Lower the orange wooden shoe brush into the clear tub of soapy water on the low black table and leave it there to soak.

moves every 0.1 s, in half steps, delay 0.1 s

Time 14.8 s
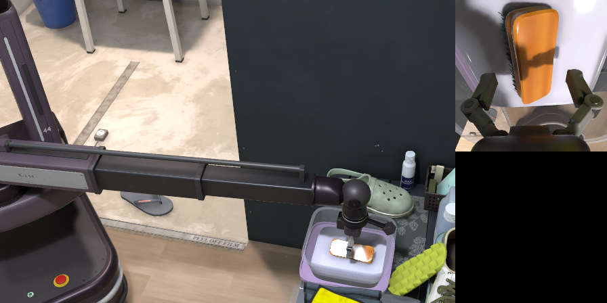C541 R549844541500600500467500406070e525795547

R500444500e498456499
R500444500e498456501
R500444500e498456501
R500442500e498456499
R500442500e498456499
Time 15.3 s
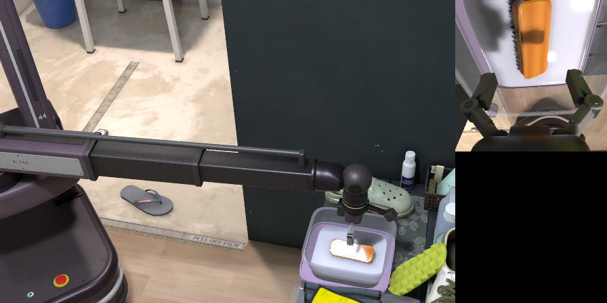C541 R549831541500600500467500406070e525782547

R500444500e498456499
R500452500e498456499
R500466500e498468501
hold
hold
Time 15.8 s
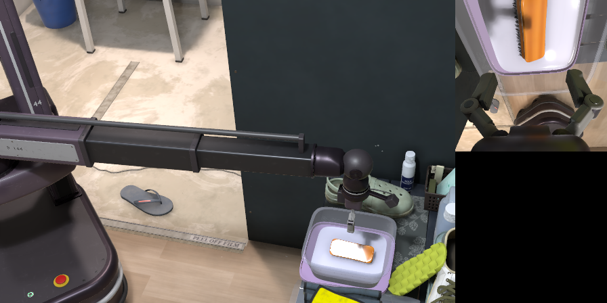C541 R549819541500600500467500406070e525770547

hold
hold
hold
hold
hold
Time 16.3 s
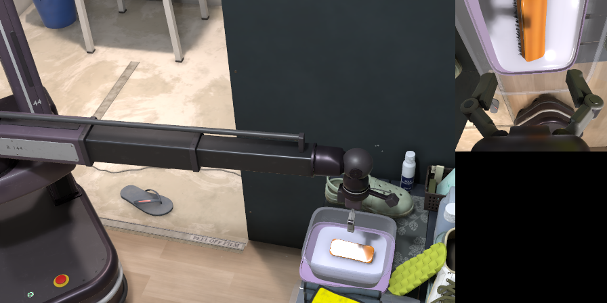C541 R549819541500600500467500406070e525770547

hold
hold
hold
hold
hold
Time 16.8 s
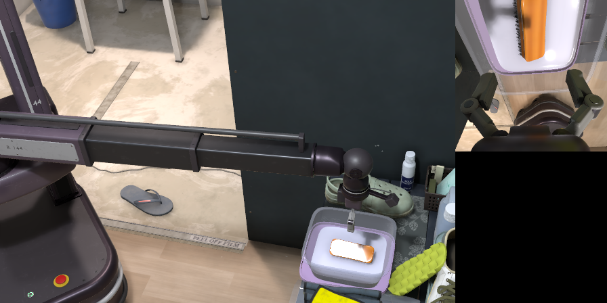C541 R549819541500600500467500406070e525770547

done
